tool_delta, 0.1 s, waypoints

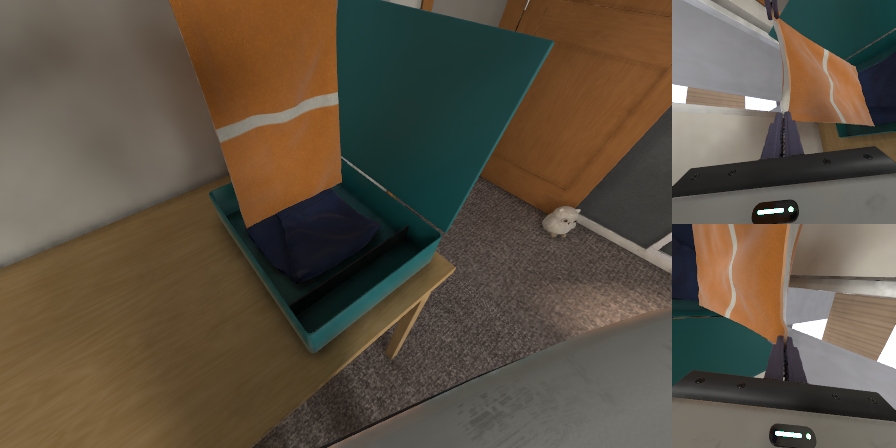R -3 36 615, -43 67 61, -41 -74 53, 3. L -216 33 452, 6 56 83, 42 74 -53, 4. Base. Head -20 49. Camera 1335, 0 75 66, 100 0 0

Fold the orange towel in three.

R499502499500500500501 L500499500499500500501 B500500500 E503497
